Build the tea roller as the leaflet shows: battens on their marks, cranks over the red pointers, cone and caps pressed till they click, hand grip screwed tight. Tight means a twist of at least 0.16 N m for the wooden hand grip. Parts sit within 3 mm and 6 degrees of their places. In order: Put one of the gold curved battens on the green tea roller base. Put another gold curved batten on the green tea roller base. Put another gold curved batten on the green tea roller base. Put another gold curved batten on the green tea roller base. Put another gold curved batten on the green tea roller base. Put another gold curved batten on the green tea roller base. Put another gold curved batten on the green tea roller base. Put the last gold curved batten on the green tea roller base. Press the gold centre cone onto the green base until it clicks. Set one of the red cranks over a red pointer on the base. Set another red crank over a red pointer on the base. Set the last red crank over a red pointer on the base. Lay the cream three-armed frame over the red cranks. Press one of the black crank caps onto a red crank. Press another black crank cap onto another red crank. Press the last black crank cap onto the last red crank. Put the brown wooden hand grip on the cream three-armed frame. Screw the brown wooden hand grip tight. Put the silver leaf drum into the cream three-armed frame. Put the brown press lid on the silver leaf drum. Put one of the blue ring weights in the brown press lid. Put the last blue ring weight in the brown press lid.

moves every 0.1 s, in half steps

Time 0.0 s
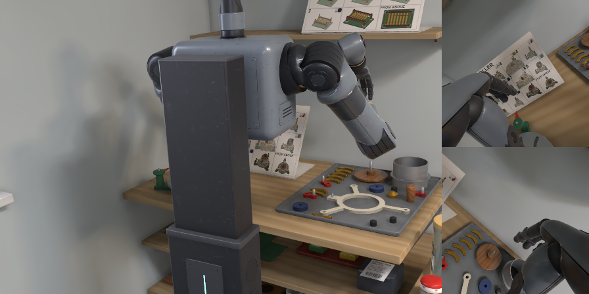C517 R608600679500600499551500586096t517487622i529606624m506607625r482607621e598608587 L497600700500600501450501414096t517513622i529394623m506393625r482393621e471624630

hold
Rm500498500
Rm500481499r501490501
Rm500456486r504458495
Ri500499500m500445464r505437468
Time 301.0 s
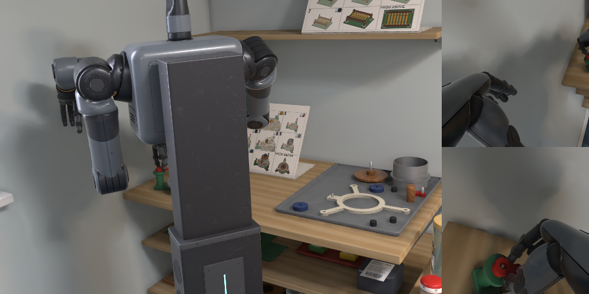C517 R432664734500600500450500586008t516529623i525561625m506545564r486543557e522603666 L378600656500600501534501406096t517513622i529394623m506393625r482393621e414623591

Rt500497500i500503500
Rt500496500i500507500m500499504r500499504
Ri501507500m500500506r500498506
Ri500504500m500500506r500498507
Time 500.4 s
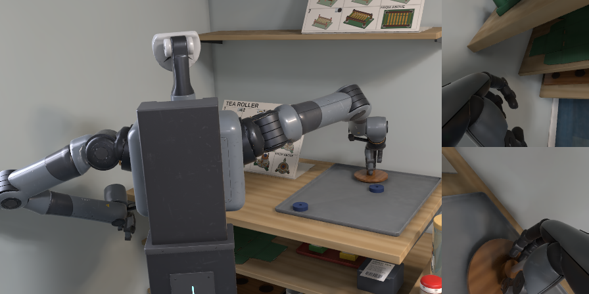C517 R633675719500600500527500596032t517523624i526573624m506571625r487540567e589590624 L406707667500600500509500400016t518476607i526431609m506456575r487460567e346626584

Rt500504500i500496500m500495500
Rt500499500i500496500m500495500
Ri500496501m500494500
Ri500496501m500499500
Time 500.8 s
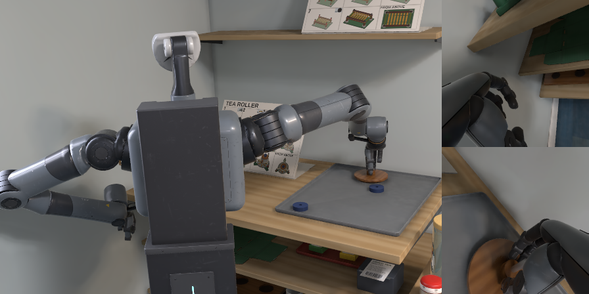C517 R633675719500600500527500596028t517523624i525568625m506566625r487540567e589590624 L406707667500600500509500400016t518476607i526431609m506456575r487460567e346626584

Ri500495500
Ri499493499
Rt500506499i500496499m500496499
Rt501514497i499493498m500493497r500500497
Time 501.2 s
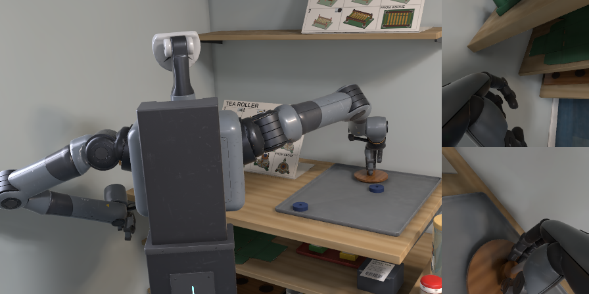C517 R633675719500600500527500596026t517523624i525564625m506565625r487540567e589590624 L406707667500600500509500400016t518476607i526431609m506456575r487460567e346626584

Rt501517496i499493498m500492497
Rt502519495i499491497m500492497r500500497
R500498500t502519495r500500497
R491488500r500500497
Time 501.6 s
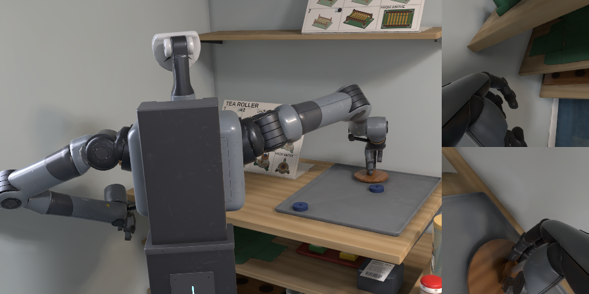C517 R632675719500600500527500596024t517524623i525564625m506565624r487540562e589590624 L406707667500600500509500400016t518476607i526431609m506456575r487460567e346626584

R480476501i499491497r500500497e499472494
R461468502500494500500r500500497
R447466502500488500500t502519495i499490497m500491497
R464478500t502522494i499489496m500490496r500501497
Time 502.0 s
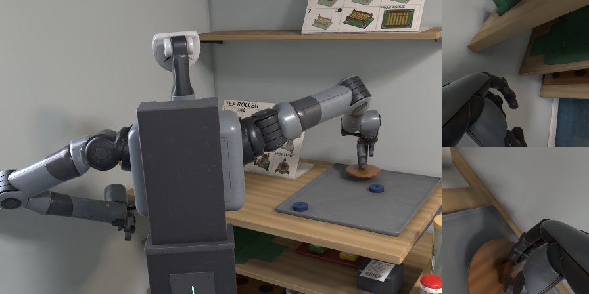C517 R624669719500600500522500598023t517525623i525564625m506565624r487540559e589583621 L406707667500600500509500400016t518476607i526431609m506456575r487460567e346626584

R487492500500496500500t503524493i499487496m500489496
Rt503526492m500488495
Rr500501499
R494494501500498500500
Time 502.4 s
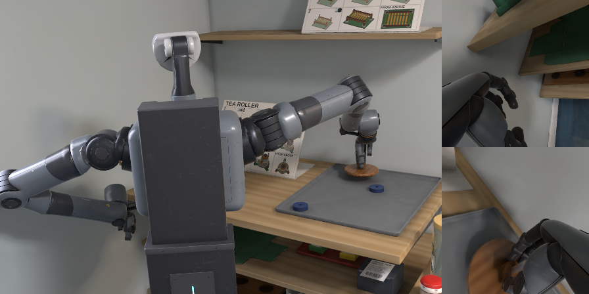C517 R623669719500600500521500598023t517525623i525564625m506564624r487542557e590583620 L406707667500600500509500400016t518476607i526431609m506456575r487460567e346626584

R458480501500488500500
R423468503500478500500
R406462505500472500500
R400464506501470502500e501480484
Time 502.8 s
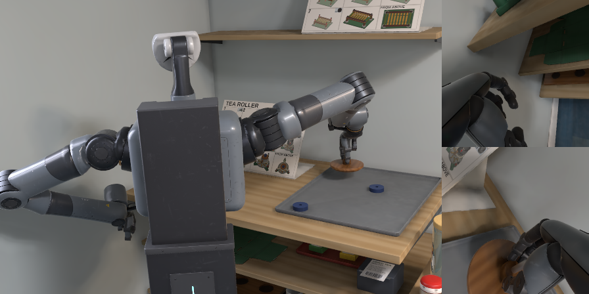C517 R607662720501600500504500600023t517525623i525564625m506564624r487542557e590579616 L406707667500600500509500400016t518476607i526431609m506456575r487460567e346626584

R400466506499468503500e498482492
R402468505498468501500e498488496
R402470505500468500500e497490499
R400470506501466502500e496492505
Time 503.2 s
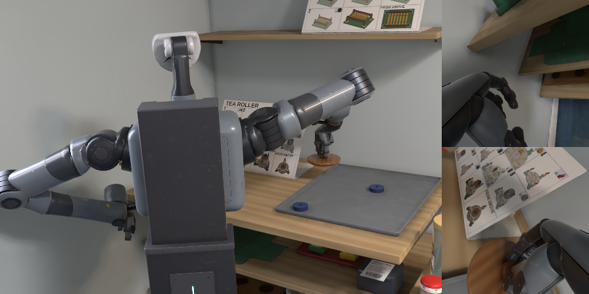C517 R585656722501600500479500598023t517525623i525564625m506564624r487542557e590576614 L406707667500600500509500400016t518476607i526431609m506456575r487460567e346626584

R400470506499466503500e493492513
R400472506498466501500e490490516
R400474506500466500500
R400474506501466502500
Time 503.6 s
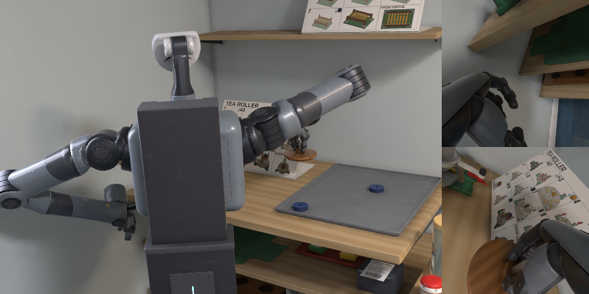C517 R563650723501600500455500589023t517525623i525564625m506564624r487542557e588574618 L406707667500600500509500400016t518476607i526431609m506456575r487460567e346626584

R399474505499466503500
R402476505498466501500
R402476505500466500500e476490537
R400476506500466500500e472490541
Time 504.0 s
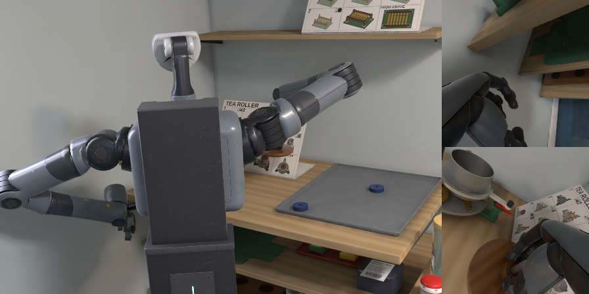C517 R541645724501600500433501574023t517525623i525564625m506564624r487542557e584573624 L406707667500600500509500400016t518476607i526431609m506456575r487460567e346626584

R400476506501466502500e471496544
R400478506501466502500e469500545
R400478506500466500500e464502548
R400480506500466500500e458504550
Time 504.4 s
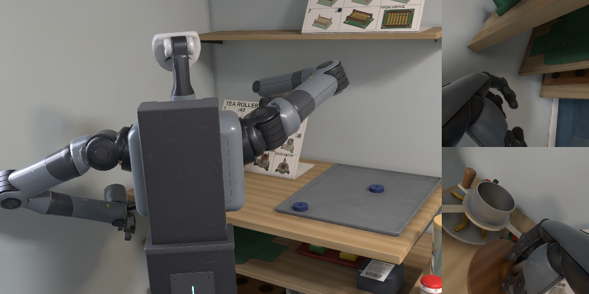C517 R519640726501600500416501554023t517525623i525564625m506565624r487542557e577573634 L406707667500600500509500400016t518476607i526431609m506456575r487460567e346626584

R400480506501464502500e456506550
R400480506501464502500e451508550
R400482506500466500500e443510552
R400486506500466500500e438512550
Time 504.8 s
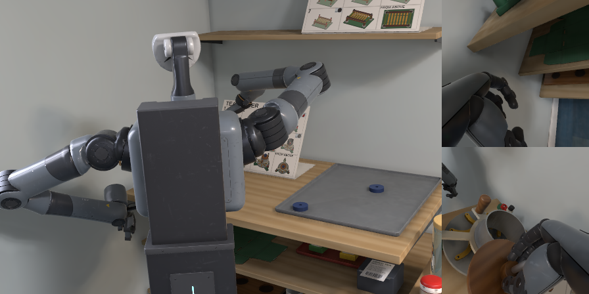C517 R496637727500600500405500530023t517525623i525564625m506565624r487542557e566574646 L406707667500600500509500400016t518476607i526431609m506456575r487460567e346626584

R398488507501466502500e431514549
R401490508501468502500e425516547
R411494505500472500500
R426500504500478500500
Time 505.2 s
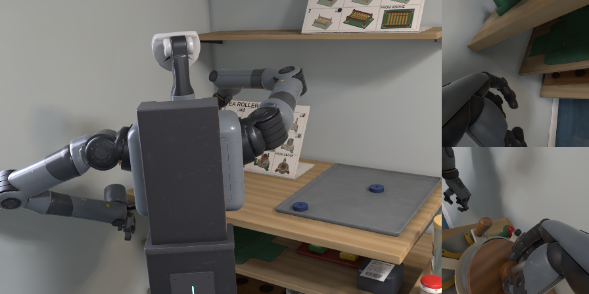C517 R475635728500600500400500507023t517525623i525564625m506565624r487542557e550578656 L406707667500600500509500400016t518476607i526431609m506456575r487460567e346626584

R447508502501486502500
R467514501503492501500
R487510500502496499500
hold
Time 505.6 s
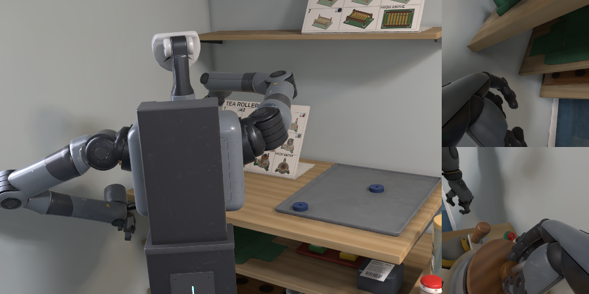C517 R469638729500600500400500501023t517525623i525564625m506565624r487542557e543581659 L406707667500600500509500400016t518476607i526431609m506456575r487460567e346626584

hold
R501496497500500504500
R500494496500500509500
R501492493498500510500
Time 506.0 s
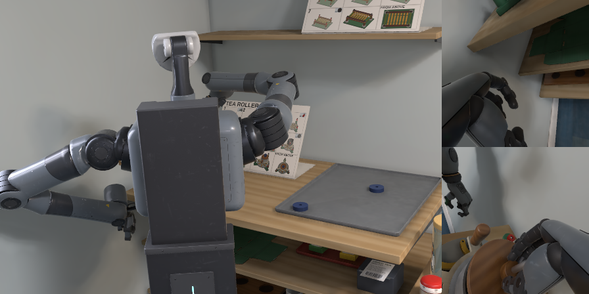C517 R469637728496600500400496501023t517525623i525564625m506565624r487542557e544582658 L406707667500600500509500400016t518476607i526431609m506456575r487460567e346626584

R501492493500500509500
R502500495
R501506497499500503500
R500508500e497496499
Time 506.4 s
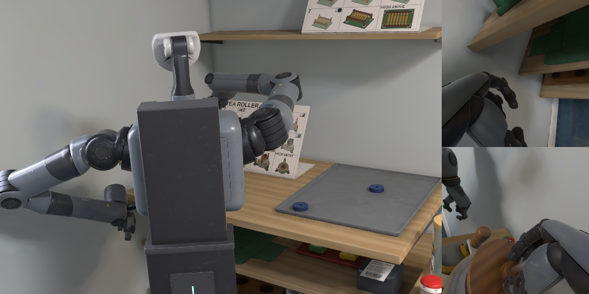C517 R469637727493600500400493501023t517525623i525564625m506565624r487542557e547583658 L406707667500600500509500400016t518476607i526431609m506456575r487460567e346626584

R500506500e497496499
R504502500
R509502500
R511500499
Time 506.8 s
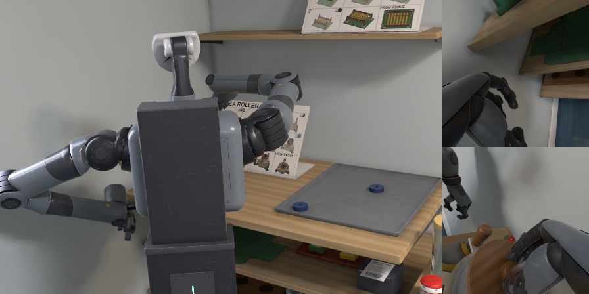C517 R470638728493600500400493501023t517525623i525564625m506565624r487542557e547582658 L406707667500600500509500400016t518476607i526431609m506456575r487460567e346626584

R509502500501500497500
R504502500500500496500
R499502498499500494500
R497506499500500491500
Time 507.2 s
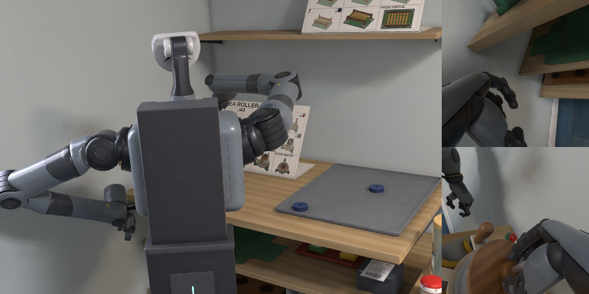C517 R471639727496600500400496501023t517525623i525564625m506565624r487542557e547582658 L406707667500600500509500400016t518476607i526431609m506456575r487460567e346626584

R497506499500500491500
R496506500501500493500
R495506498500500496500
R496506497
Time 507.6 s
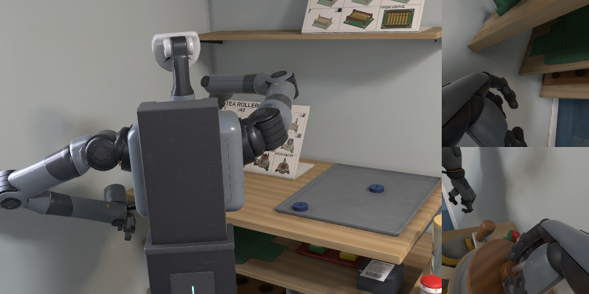C517 R470640727501600500400501501023t516525623i525564625m506565625r487542557e544581658 L406707667500600500509500400016t518476607i526431609m506456575r487460567e346626584

R499506498t505525492r500501500
R499506498500500500500
hold
hold
R504504498
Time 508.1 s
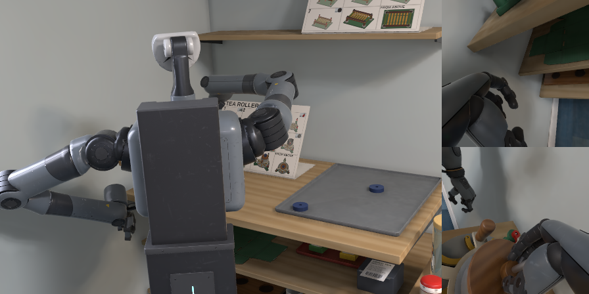C517 R470641728501600500400501501023t517526623i525564625m506565625r486543557e544582659 L406707667500600500509500400016t518476607i526431609m506456575r487460567e346626584

R507504496
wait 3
R504506498t502512497i499493498m500493497
Rt499500500i500499500m500499500
Rt500499500i500501500m500501500
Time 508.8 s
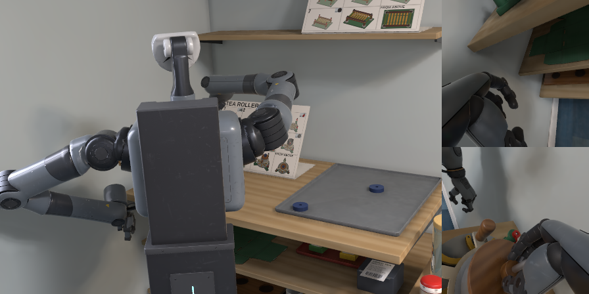C517 R470641727501600500400501501024t517525623i525565625m506566625r486543557e544582658 L406707667500600500509500400016t518476607i526431609m506456575r487460567e346626584

Rt500498500i500501500m500501500
Rt500498500i500502500m500502500
Rt500497500i500502500m500502500
Rt500493500i501510499m500509499r500499504
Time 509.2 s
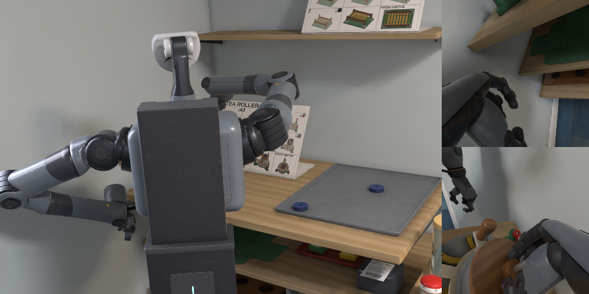C517 R471641727501600500400501501030t517523623i525568625m506569625r486543557e545582658 L406707667500600500509500400016t518476607i526431609m506456575r487460567e346626584

Rt500495500i501511499m500509499r500499505
Ri501508499r500499505
Ri500502500m500501500r500499505
R500490500r500499504
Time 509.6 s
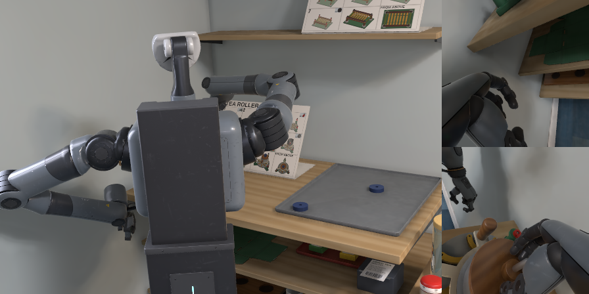C517 R471642727501600500400501501043t517518623i526578624m506578624r487542563e545582658 L406707667500600500509500400016t518476607i526431609m506456575r487460567e346626585

R500474500r500499504
R501454502i500499500
R503436501e496470493
R524436494500502500500t500494500i501506500m500506500e519466484
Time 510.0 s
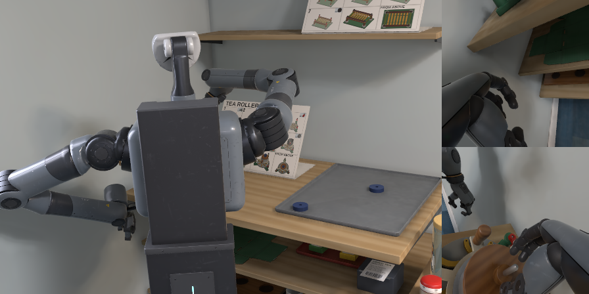C517 R471632727501600500400501501043t517518623i526576624m506576624r487541566e544578657 L406707667500600500509500400016t518476607i526431609m506456575r487460567e346626585

R560454485501508502500t500488500i501511500m500512500e555470472
R589476477499512503500e578478460
R604494474498516501500e585488452
R604506476498518501500i500502500e580494450
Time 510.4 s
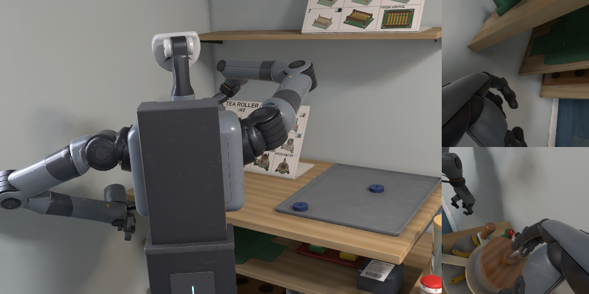C517 R488626723500600500400500510064t517506623i527587624m506588624r487541567e560573649 L406707667500600500509500400016t518476607i526431609m506456575r487460567e346626584

R600514476500518500500e574496446
R597516475500518500500e567498443
R600518476498518501500e558498443
R600520476497518499500
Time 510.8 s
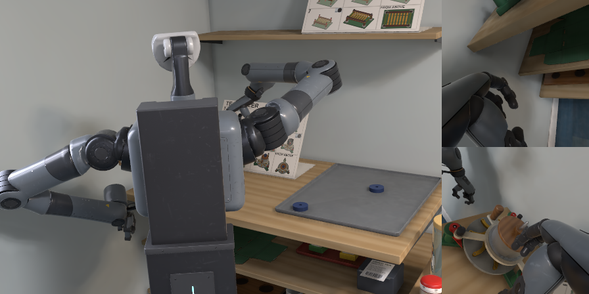C517 R510629718499600500403499524066t516506623i527588624m506588624r487541567e575572637 L406707667500600500509500400016t518476607i526431609m506456575r487460567e346626584

R600522476499518498500
R598524477499518498500
R598524477500520500500
R598524477500520500500
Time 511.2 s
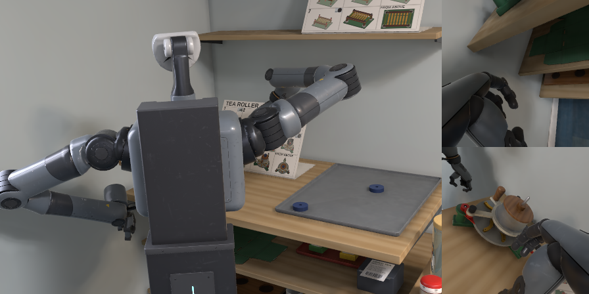C517 R532634713499600500407499538066t516506623i527588624m506588624r487541567e585574624 L406707667500600500509500400016t518476607i526431609m506456575r487460567e346626584

R598526477499518498500
R598528477497518499500e522502451
R596528478498520501500e518502452
R596528478500520500500e516504456
